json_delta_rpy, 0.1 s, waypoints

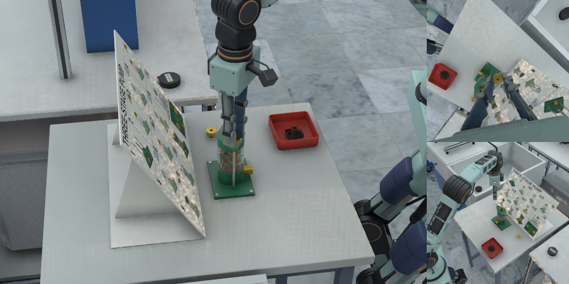R 515 282 197, 0 -1 -100, 41 91 -1, 24. Base. Camera 466 1402 1059, 6 -78 -62, -100 -8 0

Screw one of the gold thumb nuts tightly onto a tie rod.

{"arm": {"position": {"x": 1.9, "y": -36.0, "z": -14.0}, "rotation": {"roll": -0.1, "pitch": 0.2, "yaw": 22.8}, "grip": 0.10}, "base": {"forward": 0.1, "left": 0.1, "turn_left": 0.0}}
